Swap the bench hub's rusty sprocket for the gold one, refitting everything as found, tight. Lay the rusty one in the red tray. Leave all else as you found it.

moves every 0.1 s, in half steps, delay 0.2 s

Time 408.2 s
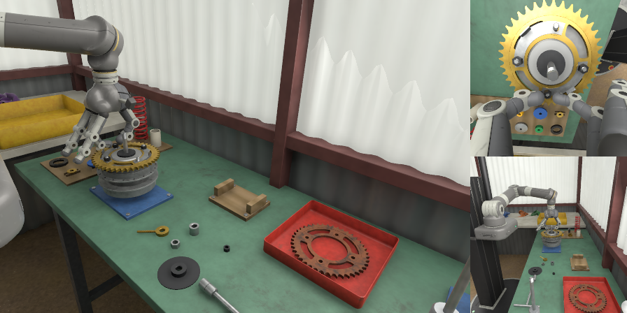C526 R419592447499600500448500414013t500481658i530618663m500517660r470619662e326518416

R503500499501394498500i500503497e518434482
R501498498501418498500i500503497r500503497
R500498500500462500500r500505496
hold
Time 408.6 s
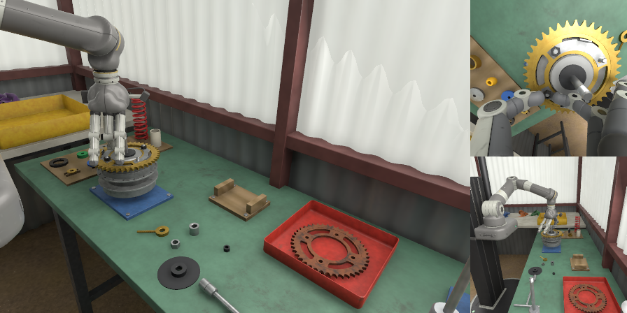C526 R420592447500600500526500404013t500481658i530622660m500517660r470621661e330501412

Rr500503497
hold
Rt500505500m500495500
hold
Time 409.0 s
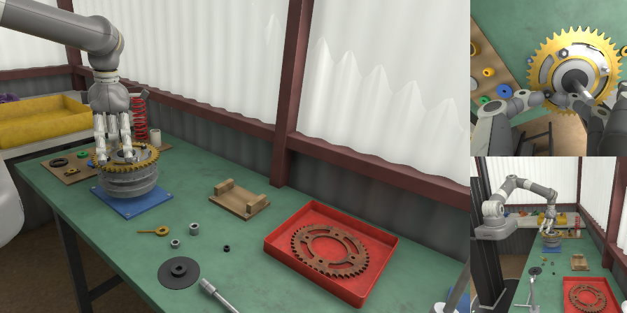C526 R420592447499600500535500406013t500481658i530624657m500517660r470624657e332498411

R500500500500506500500t500505500m500495500
R499500497500512500500t500499500m500495500
R499502497500536500500t500502498m500496498r500499501
R499502497500576500500t500505496i500494505m500492495r500494505
